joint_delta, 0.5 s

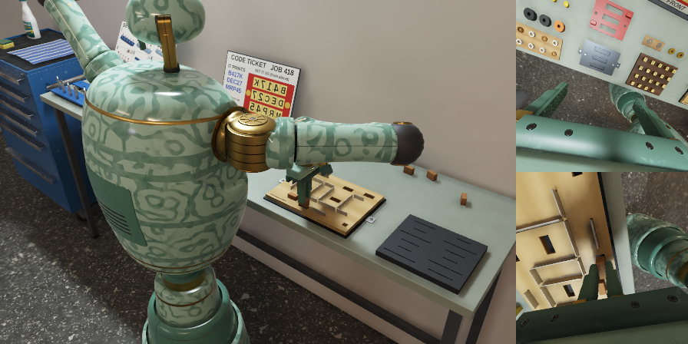R joints 92 48 -109 134 99 -91 24, 320 -179 930, 0 0 -100, -100 -2 0, 13. L joints 16 134 -9 106 164 -100 45, 337 461 1234, 0 0 -100, 15 -99 0, 110. Torso joints 362. Base. Camera -529 -812 1692, 61 58 -54, 67 -74 -3

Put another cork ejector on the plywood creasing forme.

R478497495489473510494487 B500500500
